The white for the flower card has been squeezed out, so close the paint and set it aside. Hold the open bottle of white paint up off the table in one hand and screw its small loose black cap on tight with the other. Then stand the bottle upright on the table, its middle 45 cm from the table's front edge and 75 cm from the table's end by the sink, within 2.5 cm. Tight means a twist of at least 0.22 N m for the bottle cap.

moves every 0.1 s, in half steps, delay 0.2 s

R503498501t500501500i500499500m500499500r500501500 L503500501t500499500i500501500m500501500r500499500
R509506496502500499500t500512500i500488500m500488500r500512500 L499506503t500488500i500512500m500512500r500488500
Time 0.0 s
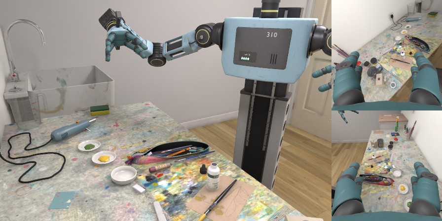C522 R467535474538546420410501457112t519434631i519566631m481566631r481434631e492551563 L592535381411546505520530593111t519566631i519434631m481434631r481566631e694543422

R522518490503500497500 L491518505503502501500t500488500i500512500m500512500r500488500
R538538477507500491500t500511499i500489499m500489499r500511499 L482538509505504502500t500489500i500511500m500511500r500489500
R557556465511498485500t500511499i500490499m500490499r500510499 L472556511508508505500t500489500i500511500m500511500r500489500
R571570456517496478500t500512500i500489500m500489500r500511500 L464572514511510506500t500489500i500511500m500511500r500489500
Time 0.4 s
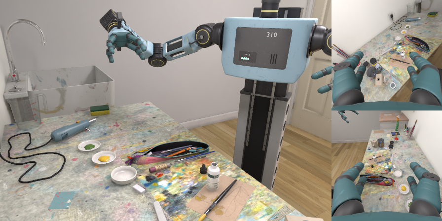C522 R469537473539547421410502457094t519445631i519556632m481556632r481444632e492551563 L591536382411545506521529593094t519555631i519444631m481444631r481556631e694544422

R580578450522494474500t500513500i500488500m500488500r500512500 L458584514514512508500t500494500i500506500m500506500r500494500
R581582450526492473500t500511500i500488500m500488500r500512500 L455592517514514508500t500491500i500514500m500514500r500486500
R583582449526490473500t500505500i500490500m500490500r500510500 L453594516514514508500t500497500i500504500m500504500r500496500
R581582448527490475500t500504500i500495500m500495500r500505500 L453594518515514507500t500497500i500505500m500505500r500495500
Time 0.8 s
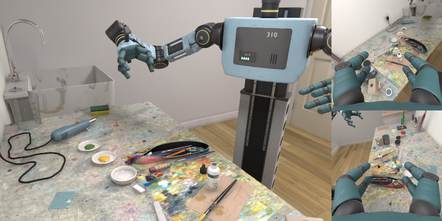C522 R481549465547550427412518456067t519460631i519543631m481543631r481457631e494554563 L584549384410541514526524594074t519544631i519454631m481454631r481546631e691550421

R581582448526488479500t500502500 L453594518515514507500t500501499i500499499m500499499r500501499
R581580448527486487500t500508499i500491499m500491499r500509499 L453594518515514507500t500501500
R580580446529484497500t500501500i500498500m500498500r500502500 L453594518515514507500t500501500
R580578446531484508500 L453596518515514505500i500499500m500499500r500501500
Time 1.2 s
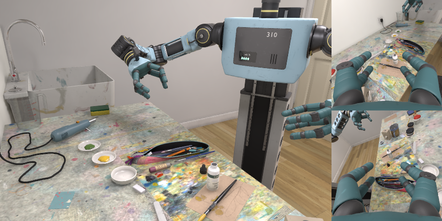C522 R495563456559553439419538455055t519465631i519536631m481536631r481464631e491553560 L576565387410535526533517593065t519541631i519460631m481460631r481540631e683561422

R581576443531482520500 L453596518515516505500
R581574443534482532500 L451596519515516505500
R583572443536484544500t500499500 L452594520515516505500
R581572443537486552500 L454594520515514505500
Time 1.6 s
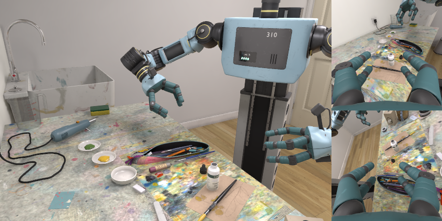C522 R509577447561566456422542454052t519466631i519534631m481534631r481466631e488556547 L567582390412529537541509591067t519542631i519458631m481458631r481542631e673570423

R582574445537488559500 L457590521512512504500
R577576449536490561500 L460584519510510503500
R569578457534492562500 L465574520508508503500
R556574466528494558500 L472558517505506502500
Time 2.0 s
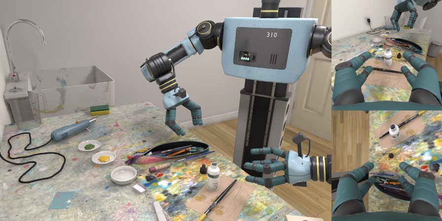C522 R522591437541589478415528455053t519465631i519534631m481534631r481466631e489561526 L559598393415522547549503587067t519542631i519458631m481458631r481542631e659577423

R538566477524496551500 L478546515504504500500
R524552489518498540500 L485532512
R511538496511500528500 L488524509
R506526500506500515500 L492516507
